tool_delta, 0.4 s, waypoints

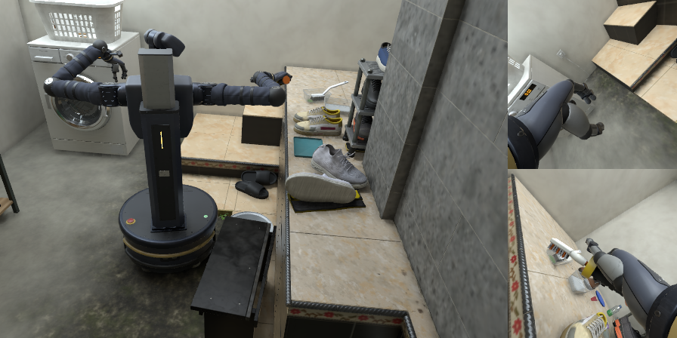R 235 727 2099, 67 71 21, 43 -61 66, 0, tips 66 96 78, 21 46 90, 5 41 85, -11 40 80, -29 45 71. L -714 728 2073, 0 100 0, -33 0 -94, 50, tips 15 -14 124, 23 -79 125, 6 -79 125, -10 -40 66, -22 -39 60. Base. Camera 1564, 3 53 85, 100 -6 0

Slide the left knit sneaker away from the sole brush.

R399546577504474516500t498499502i500498495m500500496r500500497l500500498 L500500500500500500499t500499500i500500500m500500500r500500500l500500500
